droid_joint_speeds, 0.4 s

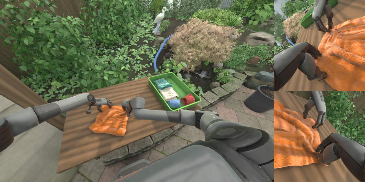R joints 23 44 -59 106 16 -48 44, 523 -80 23, 2 2 -100, 89 46 3, 1, tips 19 42 122, 25 60 124, 6 59 124, -13 54 121. L joints 66 44 -90 77 114 -30 -48, 598 85 19, 1 -2 -100, -28 96 -2, 58, tips 16 -10 124, 27 -84 125, 6 -84 125, -16 -84 121. Torso joints 706. Base. Camera 124 -26 681, 64 -23 -73, -33 -94 0

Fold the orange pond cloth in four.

[0.00, 0.00, 0.00, 0.00, 0.00, 0.00, 0.00, 1.00, 0.000, 0.000, 0.000, 0.000, 0.000, 0.000, 0.000, 0.000, 0.000, 0.000, 0.000, 0.000, 0.00, 0.00, 0.00, 0.00, 0.00, 0.00, 0.00, 0.76, 0.005, -0.072, -0.013, -0.002, 0.041, -0.005, 0.000, 0.024, -0.005, 0.000, 0.016, 0.000, 0.000, 0.000, 0.000, 0.000]
